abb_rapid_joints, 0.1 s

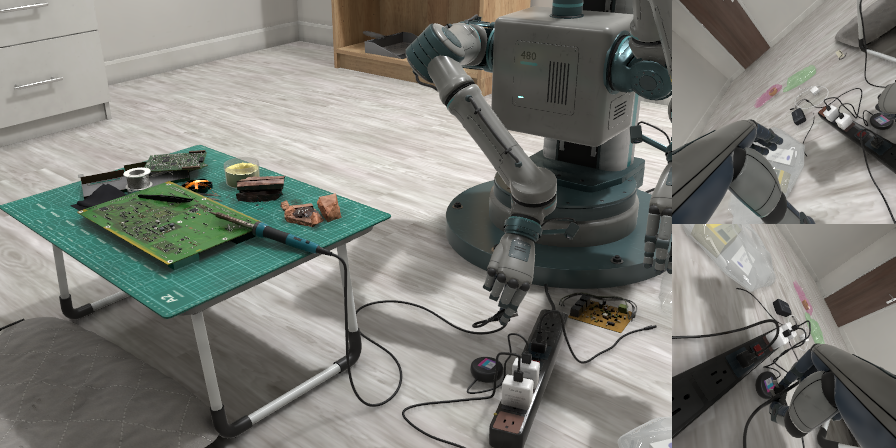R joints 103 -13 50 82 42 59 -112, 527 159 93, 17 -23 -96, 87 49 4, 3, tips 15 31 122, 16 66 123, 7 32 70, -8 28 65, -17 31 56. L joints 159 -4 -34 129 -90 28 68, 454 382 257, 0 0 -100, -98 -20 0, 93, tips 15 10 122, 21 -103 119, 4 -105 123, -13 -106 119, -28 -102 98. Torso joints 85. Camera 1581 749 821, -66 -62 -42, -67 74 -5
T_ROB_R: MoveAbsJ [102.9,-12.8,49.5,82.0,42.5,59.4,-112.2], vmax, fine, tool0;
T_ROB_R: g_MoveTo 2.5;
T_ROB_R: Set_thumb [14.7,31.5,121.9];
T_ROB_R: Set_index [16.1,65.8,122.7];
T_ROB_R: Set_middle [6.7,32.3,70.1];
T_ROB_R: Set_ring [-7.9,28.4,64.8];
T_ROB_R: Set_little [-16.7,30.9,56.4];
T_ROB_L: MoveAbsJ [158.8,-4.1,-34.3,129.3,-90.0,28.0,68.2], vmax, fine, tool0;
T_ROB_L: g_MoveTo 93.1;
T_ROB_L: Set_thumb [15.0,9.7,122.0];
T_ROB_L: Set_index [21.3,-103.4,119.1];
T_ROB_L: Set_middle [4.0,-104.9,122.9];
T_ROB_L: Set_ring [-12.6,-105.6,119.4];
T_ROB_L: Set_little [-28.3,-101.5,98.4];
Set_torso [85.3];

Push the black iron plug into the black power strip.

T_ROB_R: MoveAbsJ [100.7,-15.1,53.4,83.3,41.2,68.1,-108.3], vmax, fine, tool0;
T_ROB_R: g_MoveTo 0.0;
T_ROB_R: Set_thumb [17.4,51.2,114.8];
T_ROB_R: Set_index [18.5,46.9,117.7];
T_ROB_R: Set_middle [6.6,31.9,69.8];
T_ROB_R: Set_ring [-8.1,28.5,63.1];
T_ROB_R: Set_little [-16.0,31.0,57.9];
T_ROB_L: MoveAbsJ [158.9,-4.1,-34.3,129.3,-90.2,28.0,68.5], vmax, fine, tool0;
